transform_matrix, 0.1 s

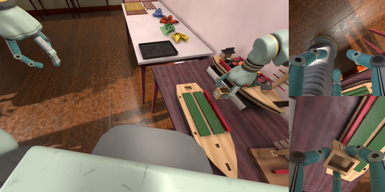R 482 -351 169, 0 1 -100, -23 97 1, 40, tips 0 -25 145, 26 14 146, -26 15 146. L 370 394 359, 0 -1 -100, 96 29 -1, 46, tips 0 31 146, 26 -15 147, -27 -15 147. Base. Camera 98 10 586, 58 8 -81, 14 -99 0
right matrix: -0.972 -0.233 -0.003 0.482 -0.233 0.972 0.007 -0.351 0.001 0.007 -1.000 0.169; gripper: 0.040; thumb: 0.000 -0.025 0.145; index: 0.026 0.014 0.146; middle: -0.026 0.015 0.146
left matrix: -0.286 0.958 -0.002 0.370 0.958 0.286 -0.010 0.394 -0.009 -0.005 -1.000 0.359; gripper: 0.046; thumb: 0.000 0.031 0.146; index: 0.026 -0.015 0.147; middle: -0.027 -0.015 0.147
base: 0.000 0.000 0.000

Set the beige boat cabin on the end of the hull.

right matrix: -0.972 -0.233 -0.004 0.490 -0.233 0.972 0.007 -0.341 0.002 0.007 -1.000 0.168; gripper: 0.025; thumb: 0.000 -0.016 0.141; index: -0.012 0.005 0.125; middle: 0.011 0.007 0.126
left matrix: -0.286 0.958 -0.003 0.370 0.958 0.286 -0.010 0.394 -0.009 -0.006 -1.000 0.359; thumb: 0.000 0.031 0.147; index: 0.027 -0.016 0.147; middle: -0.026 -0.016 0.147
